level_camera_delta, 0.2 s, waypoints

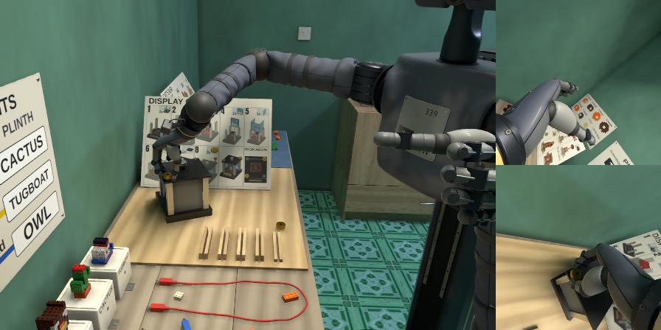R -200 456 973, 0 100 -1, -85 1 53, 18, tips 15 30 124, 24 63 125, 7 63 125, -10 42 57, -22 41 51. L 154 126 336, -98 -14 -12, -15 22 96, 96, tips 15 12 123, 21 -106 124, 4 -106 125, -13 -107 122, -28 -104 102. Base. Camera 608, 1 40 92, 100 -3 0

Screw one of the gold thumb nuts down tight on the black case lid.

R501499500501554499485t502510497i498494498m500494498r500502499l500500500 L500500500
